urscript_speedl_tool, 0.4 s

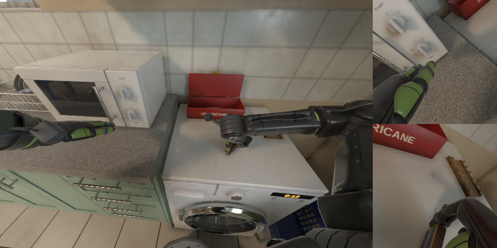R 203 433 359, 2 100 1, 73 -2 68, 53, tips 15 12 125, 23 80 126, 6 79 126, -10 40 66, -21 39 60. L -265 287 218, 0 100 0, -10 0 -100, 30, tips 56 -104 74, 27 -144 97, 4 -153 102, -17 -145 98, -40 -123 86. Base. Camera 1307, 0 64 77, 100 0 0

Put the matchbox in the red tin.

speedl(in_tool([0.000, 0.000, 0.000, 0.00, 0.00, 0.00]), a=5) # right
rq_move(156) # right
set_thumb([0.002, 0.011, -0.003]) # right
set_index([0.000, -0.008, 0.000]) # right
set_middle([0.000, -0.010, -0.004]) # right
set_ring([0.000, -0.001, -0.006]) # right
set_little([0.002, 0.000, -0.008]) # right
speedl(in_tool([0.000, 0.000, 0.000, 0.00, 0.00, 0.00]), a=5) # left
rq_move(176) # left
set_thumb([0.000, 0.000, 0.000]) # left
set_index([0.000, 0.000, 0.000]) # left
set_middle([0.000, 0.000, 0.000]) # left
set_ring([0.000, 0.000, 0.000]) # left
set_little([0.000, 0.000, 0.000]) # left
set_base([0.000, 0.000, 0.000])
